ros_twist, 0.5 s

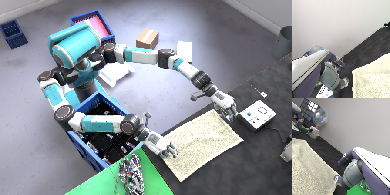R 885 102 840, 44 28 -85, 82 27 51, 33, tips 15 23 122, 24 71 123, 7 71 123, -8 31 79, -18 32 71. L 899 427 842, 53 11 -84, -83 -15 -54, 33, tips 15 -23 122, 24 -71 123, 6 -72 123, -8 -31 78, -18 -33 70. Camera 1191 -187 1819, -51 30 -81, 55 83 -4

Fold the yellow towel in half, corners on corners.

right_twist: {linear: {x: -0.139, y: 0.004, z: -0.038}, angular: {x: -0.22, y: 0.51, z: -0.38}}
right_gripper: {position: 0.034}
right_thumb: {thumb_x: 0.000, thumb_y: 0.000, thumb_z: 0.000}
right_index: {index_x: 0.000, index_y: 0.000, index_z: 0.000}
right_middle: {middle_x: 0.000, middle_y: 0.000, middle_z: 0.000}
right_ring: {ring_x: 0.000, ring_y: 0.000, ring_z: 0.000}
right_little: {little_x: 0.000, little_y: 0.000, little_z: 0.000}
left_twist: {linear: {x: -0.134, y: 0.004, z: -0.037}, angular: {x: -0.08, y: 0.59, z: -0.14}}
left_gripper: {position: 0.034}
left_thumb: {thumb_x: 0.000, thumb_y: 0.000, thumb_z: 0.000}
left_index: {index_x: 0.000, index_y: 0.000, index_z: 0.000}
left_middle: {middle_x: 0.000, middle_y: 0.000, middle_z: 0.000}
left_ring: {ring_x: 0.000, ring_y: 0.000, ring_z: 0.000}
left_little: {little_x: 0.000, little_y: 0.000, little_z: 0.000}
